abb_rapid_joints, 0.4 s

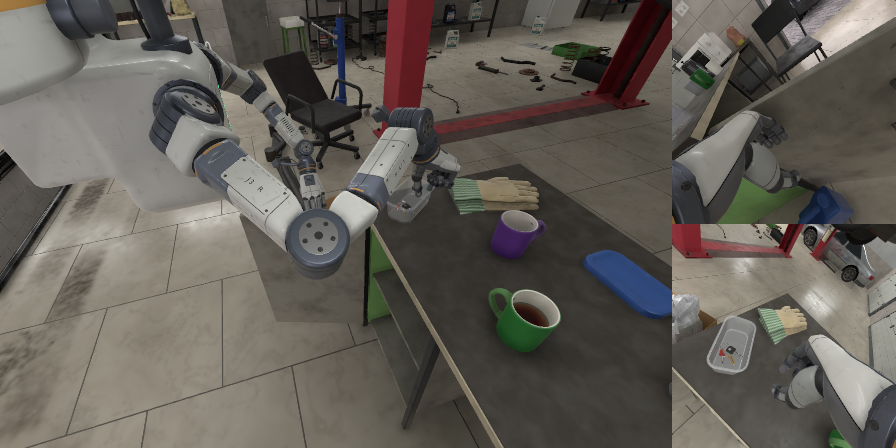R joints 50 52 -44 105 59 -72 26, 499 -178 510, -2 9 -100, 96 28 0, 9, tips 15 30 124, 15 64 125, 6 44 74, -10 41 66, -22 39 59. L joints 42 57 -97 89 130 -32 -105, 271 144 244, -3 -15 -99, 5 99 -15, 50, tips 15 -14 124, 21 -79 125, 4 -79 125, -12 -80 122, -27 -82 109. Torso joints 555. Camera 166 -668 922, 17 72 -67, 96 -28 -5
T_ROB_R: MoveAbsJ [49.7,51.5,-43.6,105.2,58.7,-71.5,26.1], vmax, fine, tool0;
T_ROB_R: g_MoveTo 9.4;
T_ROB_R: Set_thumb [15.2,29.6,124.2];
T_ROB_R: Set_index [15.2,64.4,125.4];
T_ROB_R: Set_middle [6.3,43.6,74.3];
T_ROB_R: Set_ring [-10.0,40.6,66.1];
T_ROB_R: Set_little [-21.7,39.2,59.4];
T_ROB_L: MoveAbsJ [41.5,56.6,-96.5,89.5,129.7,-31.8,-104.9], vmax, fine, tool0;
T_ROB_L: g_MoveTo 49.9;
T_ROB_L: Set_thumb [15.0,-14.2,124.3];
T_ROB_L: Set_index [20.7,-78.8,125.4];
T_ROB_L: Set_middle [4.0,-79.5,125.3];
T_ROB_L: Set_ring [-12.4,-80.2,121.7];
T_ROB_L: Set_little [-27.4,-81.9,109.0];
Set_torso [555.4];

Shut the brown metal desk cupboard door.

T_ROB_R: MoveAbsJ [49.8,51.6,-43.6,105.2,58.7,-71.6,26.1], vmax, fine, tool0;
T_ROB_R: g_MoveTo 45.7;
T_ROB_R: Set_thumb [15.1,4.7,124.2];
T_ROB_R: Set_index [15.2,89.3,125.4];
T_ROB_R: Set_middle [6.3,43.7,74.5];
T_ROB_R: Set_little [-21.4,38.8,59.2];
T_ROB_L: MoveAbsJ [42.4,54.3,-101.4,95.0,127.7,-21.4,-99.5], vmax, fine, tool0;
T_ROB_L: g_MoveTo 49.7;
T_ROB_L: Set_thumb [15.2,-14.6,124.3];
T_ROB_L: Set_index [20.7,-79.0,125.5];
T_ROB_L: Set_middle [4.2,-79.9,125.0];
T_ROB_L: Set_ring [-12.4,-80.1,121.7];
T_ROB_L: Set_little [-27.4,-82.6,108.8];
